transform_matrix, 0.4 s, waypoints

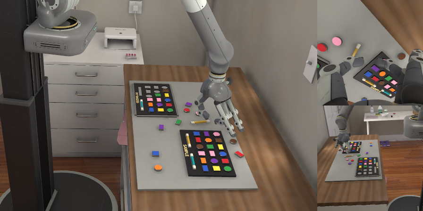R 656 -54 46, 4 -4 -100, 77 -64 5, 29, tips 0 -28 158, 30 117 164, 0 25 160, -30 122 159. Base. Camera 517 -1406 899, -4 86 -52, 99 10 8
matrix: 0.637 0.770 0.039 0.656 0.771 -0.635 -0.038 -0.054 -0.005 0.054 -0.999 0.046; gripper: 0.029; thumb: 0.000 -0.028 0.158; index: 0.030 0.117 0.164; middle: 0.000 0.025 0.160; ring: -0.030 0.122 0.159
base: 0.000 0.000 0.000

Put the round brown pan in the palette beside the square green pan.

matrix: 0.849 0.528 0.033 0.740 0.529 -0.847 -0.053 -0.126 0.000 0.062 -0.998 0.039; gripper: 0.030; thumb: 0.000 -0.028 0.157; index: 0.030 0.124 0.158; ring: -0.030 0.126 0.156
